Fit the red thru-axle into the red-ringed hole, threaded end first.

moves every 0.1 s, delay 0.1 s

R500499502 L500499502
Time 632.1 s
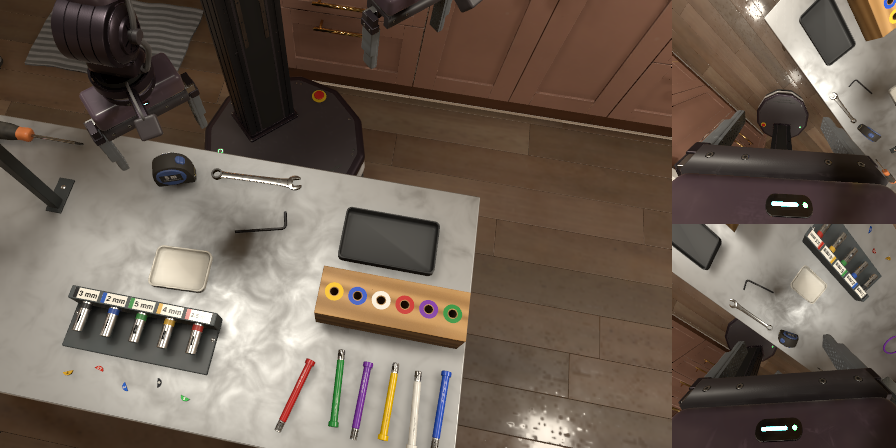C568 R438660346500600500417500444110e377579389 L523655385500600500417500443110e556582452

R500499501
R500499499499500499500
R501500495498501497500
R501500490496502495500
R502501485495503493500 L500500501
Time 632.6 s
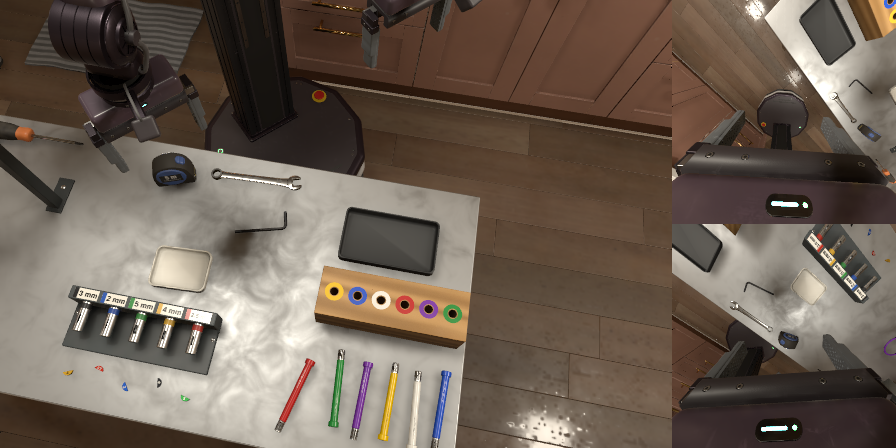C568 R439660345502600499417501444110e376580389 L523654385500600500417500443110e556581452

R502502481494504491500e484521495
R503502477493504489500e481527494
R503503474492505488500e482530494
R505503472491506488500e482533494
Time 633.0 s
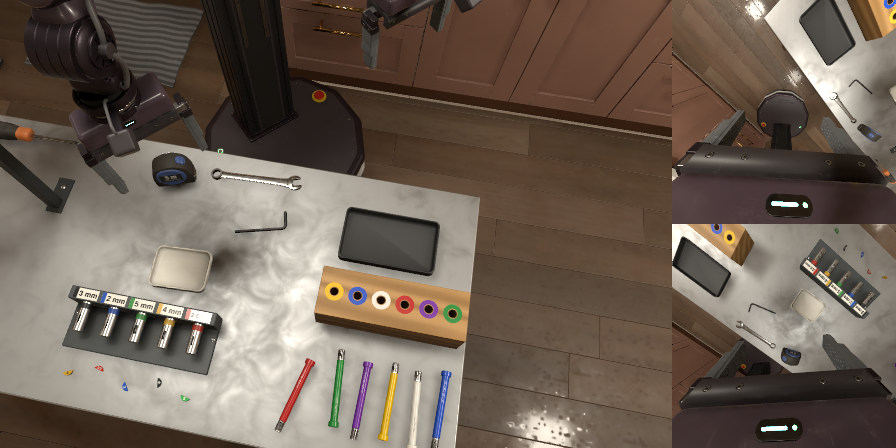C568 R439662336515598490415508448110e368589388 L523655385500600500418500443110e556582452

R507504470491507487500e484538492
R508506469491508486500e486542492
R510508469491509486500e489547491
R513509470492509486500e494548490
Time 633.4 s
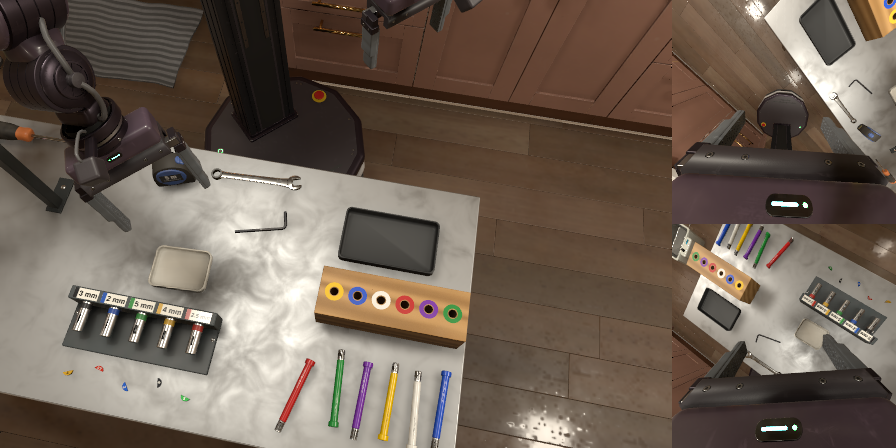C568 R442664322533591475413519455110e361606385 L523655385500600500418500443110e556581452

R516510471492509486500e498549490
R520510473493509487500e504549489
R524510477494509488500e510548487
R526511481495509489500e514549488
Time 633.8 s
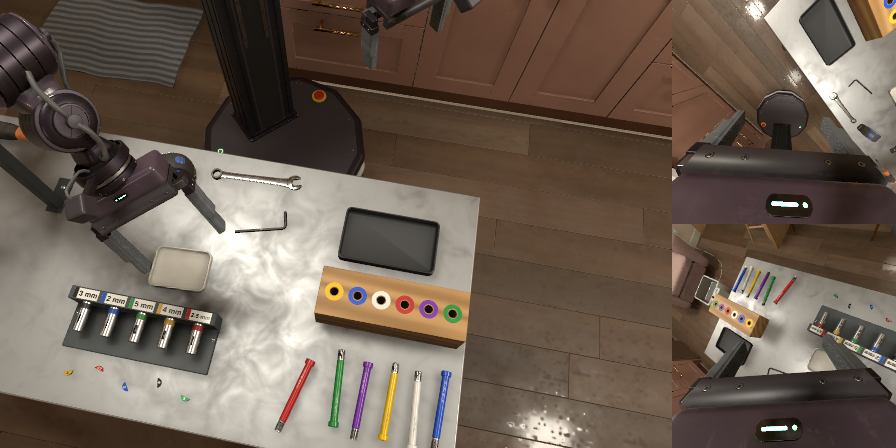C568 R449668309546579461413533465110e360627381 L523655385500600500417500443110e556581452

R529509484496508490500e520547487
R531508487497507491500e522541488
R533506490497506491500e525536489
R533505493498506493500e525532490
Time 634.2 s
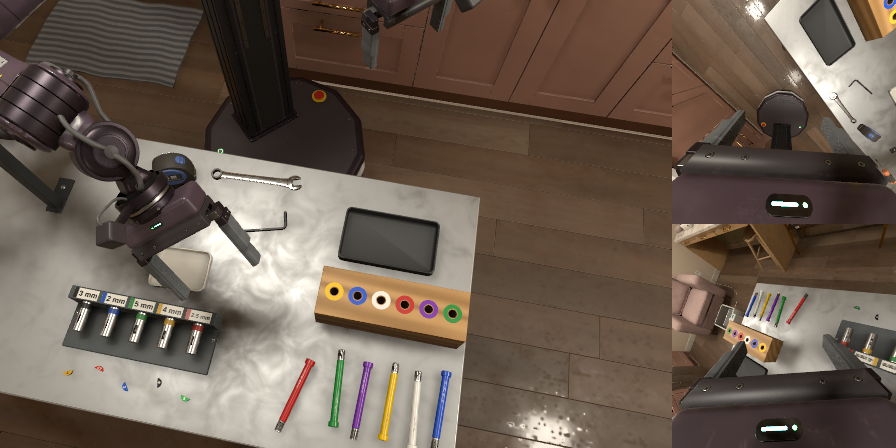C568 R462673300552569451415545473110e367646375 L523655385500600500418500443110e556582452

R532503496498505494500e526527491
R530501499498504495500e523523493
R526500501499503496500e522519494
R521499502500502497500e518515495
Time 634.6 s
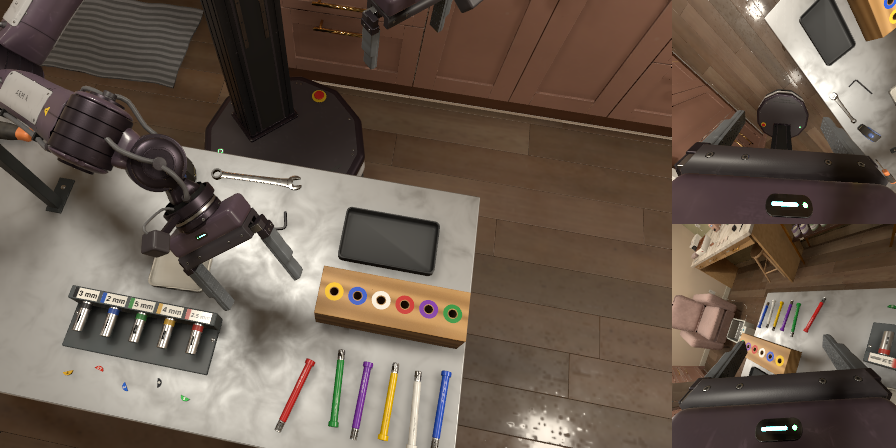C568 R476675298555563445418552478110e378658372 L523655385500600500418500443110e556581452

R516499502500502498500
R510499502
R504498502499500499500
R501499502
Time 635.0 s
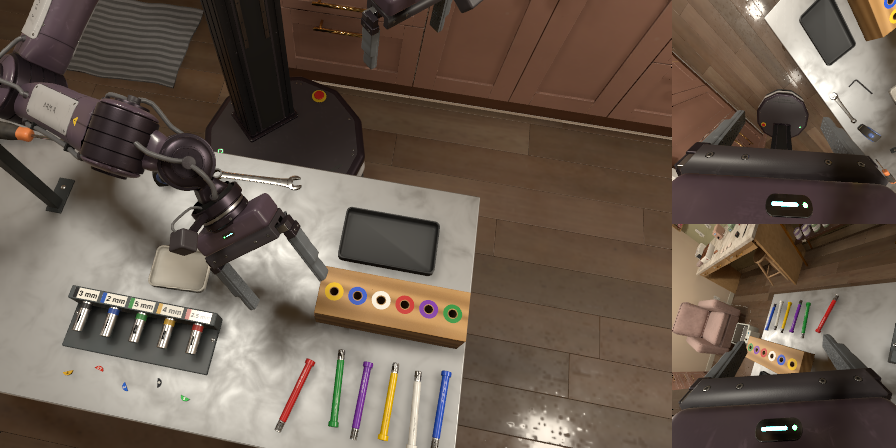C568 R483675298555561443419555481110e384662370 L523655385500600500418500443110e556581452

hold
hold
hold
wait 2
R500498503
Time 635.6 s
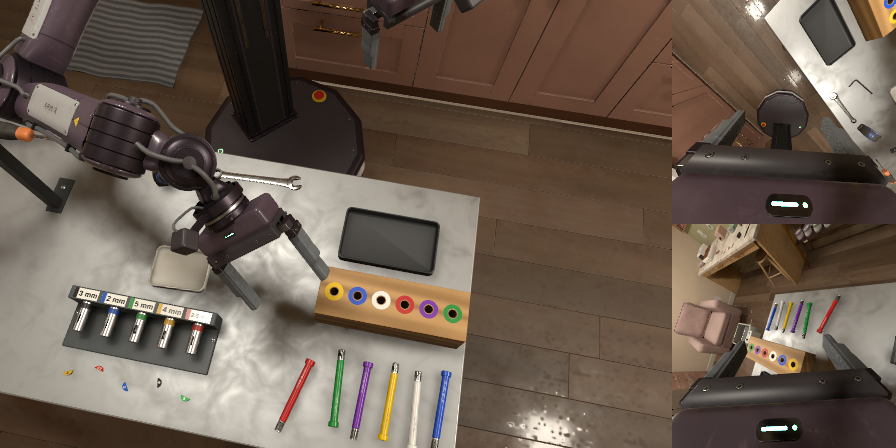C568 R483676298556561443419555480110e384662370 L523655385500600500417500443110e556581452

hold
R500498502
hold
hold
R502506493501501501492
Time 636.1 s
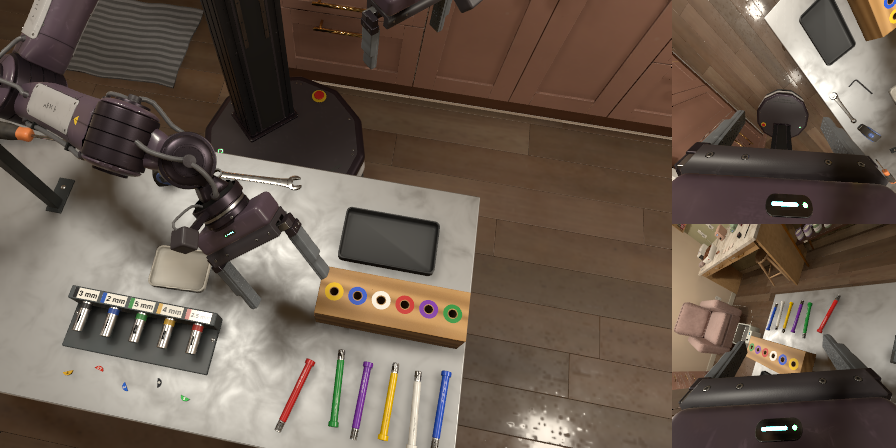C568 R483675298556561443419555480110e384662370 L523655385500600500418500443110e556581452

R503514482502503502460
R503523471506508507460
R503529466511513513460
R502529469512516516500
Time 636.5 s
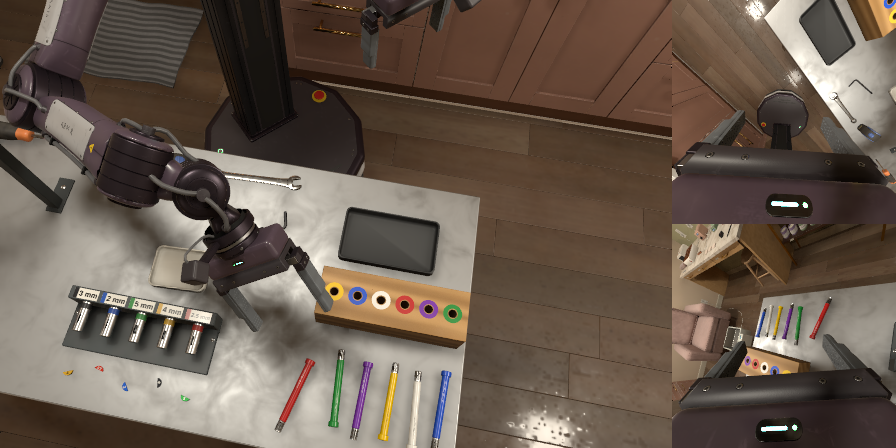C568 R484683288546569444414550491106e391664367 L523654385500600500418500443110e556582452

R500527475512517518460
R498525479511517518460 L500499503
R498524482510516517460
R498525485508515516500e557481496
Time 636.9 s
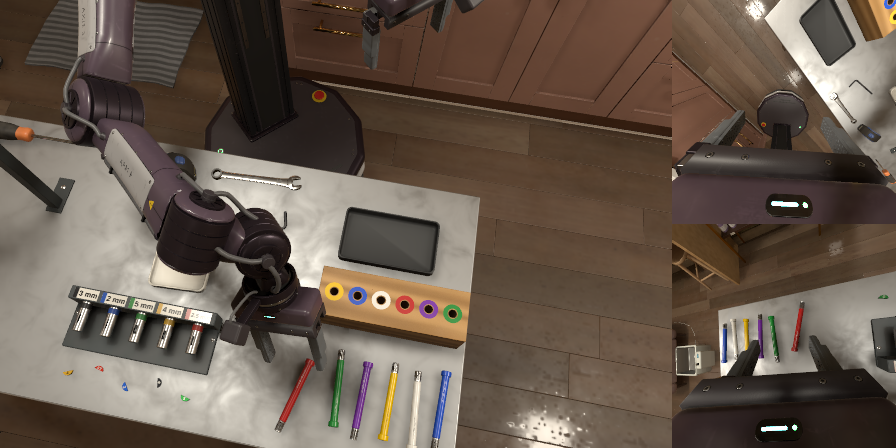C568 R485696276513586451406526520070e416658358 L523655385500600500418500443110e556581452

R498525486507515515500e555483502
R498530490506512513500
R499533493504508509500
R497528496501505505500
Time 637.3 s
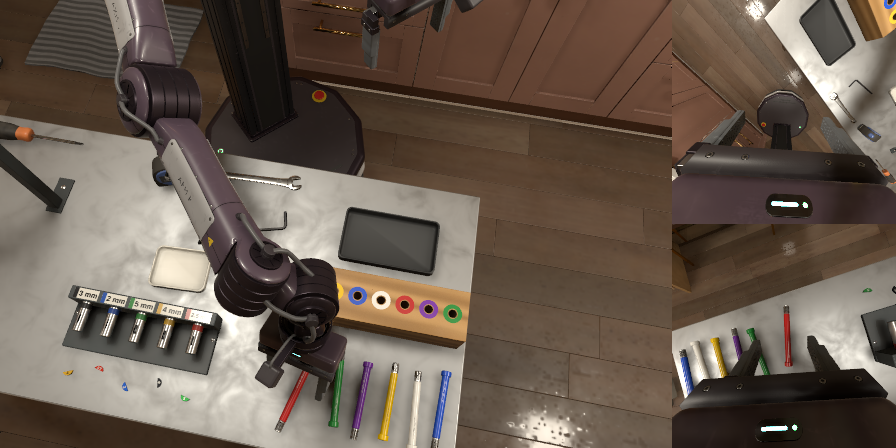C568 R484709270486591461408503540059e438649357 L523655385500600500418500443110e556581452

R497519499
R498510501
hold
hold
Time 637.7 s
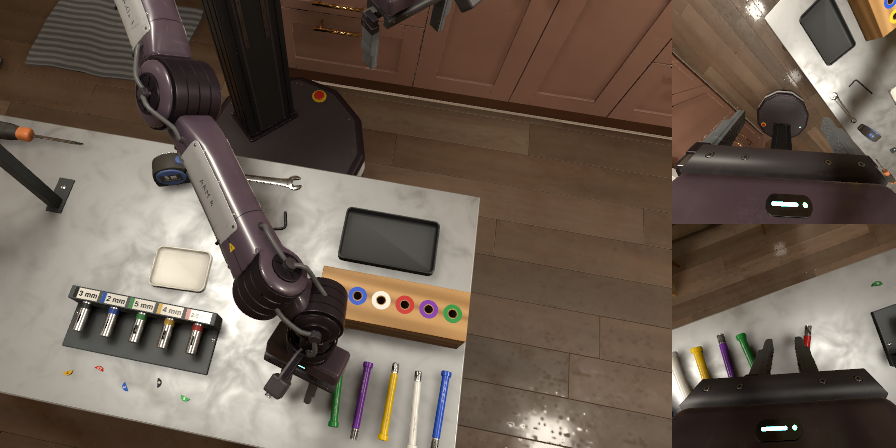C568 R484717268482591462410500543030e445648359 L523655385500600500417500443110e556581452

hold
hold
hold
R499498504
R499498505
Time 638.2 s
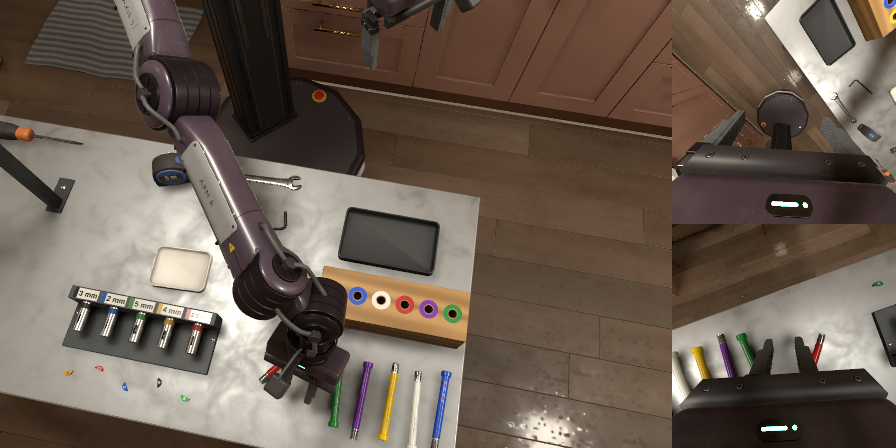C568 R484717268482591462410500543030e445648359 L523655385500600500418500443110e556581452

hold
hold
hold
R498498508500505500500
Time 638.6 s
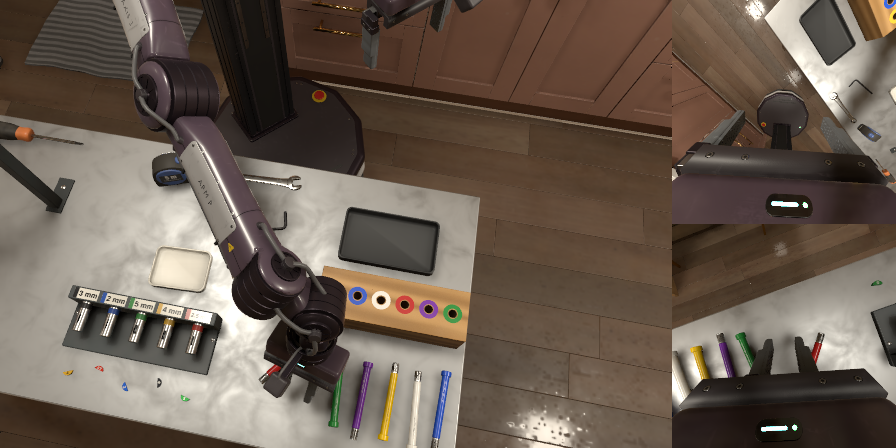C568 R484717269482591462410500543030e444648359 L523655385500600500418500443110e556581452

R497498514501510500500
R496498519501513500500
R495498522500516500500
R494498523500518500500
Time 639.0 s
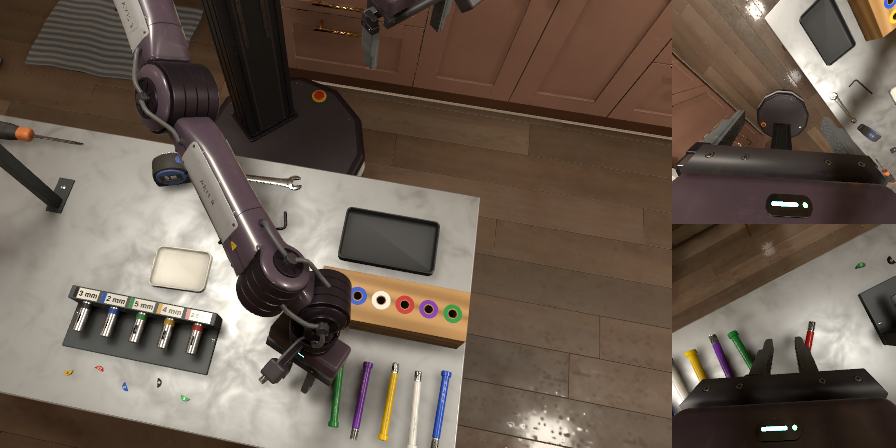C568 R483716274477591466417500556030e444650359 L523655385500600500418500443110e556581452

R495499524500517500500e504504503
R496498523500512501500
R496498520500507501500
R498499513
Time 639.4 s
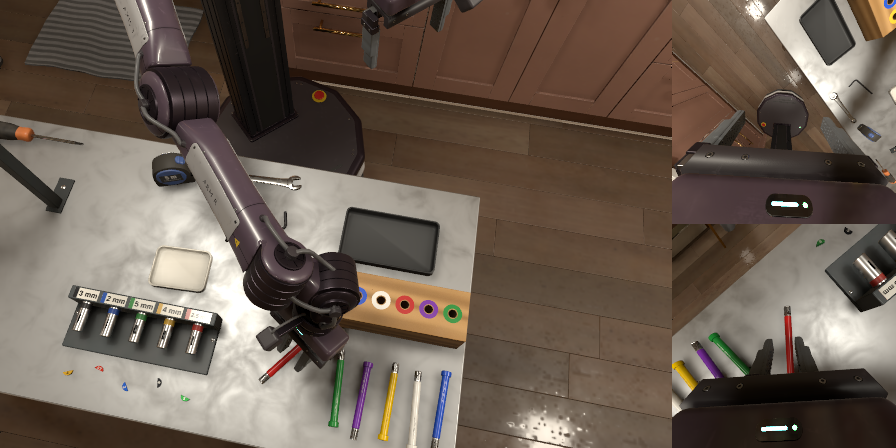C568 R481716283469591471431500573030e443654361 L523655385500600500418500443110e556581452

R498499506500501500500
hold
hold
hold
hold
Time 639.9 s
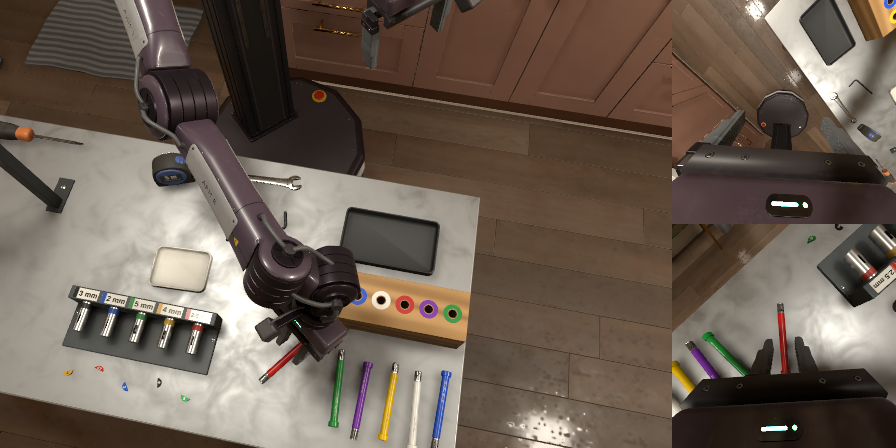C568 R481716284469591472433500574030e443656361 L523655385500600500418500443110e556581452

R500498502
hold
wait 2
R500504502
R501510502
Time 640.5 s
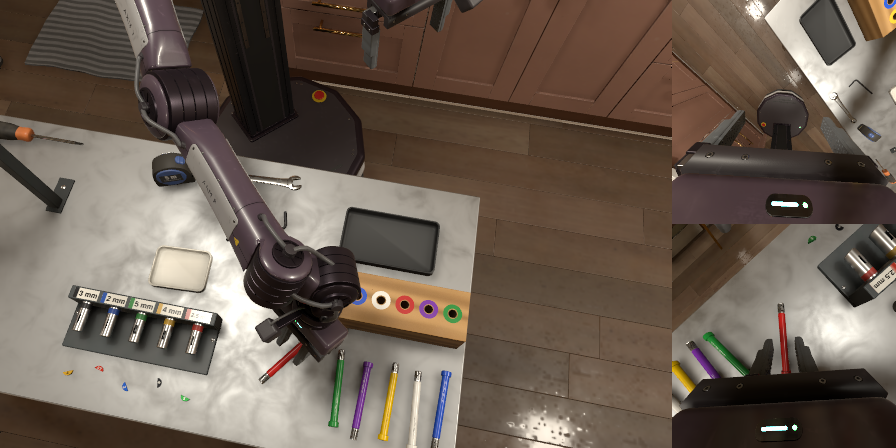C568 R481716284469591472433500574030e443656361 L523655385500600500418500443110e556581452

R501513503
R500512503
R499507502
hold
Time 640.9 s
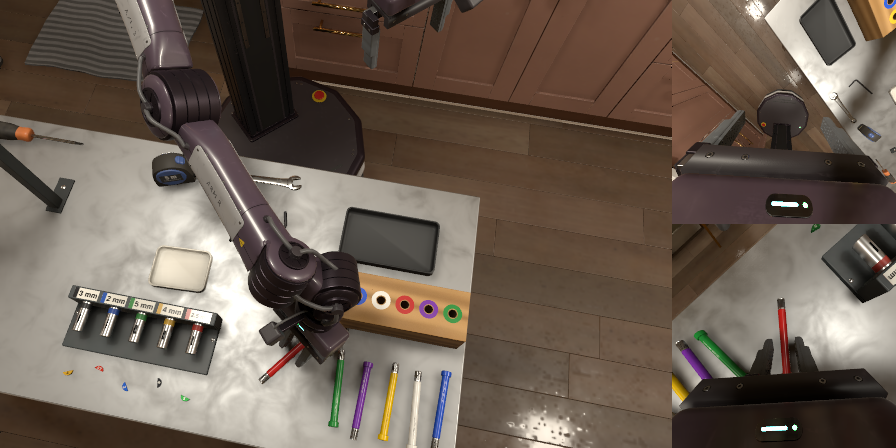C568 R481722284469591472433500574030e443657362 L523655385500600500418500443110e556581452

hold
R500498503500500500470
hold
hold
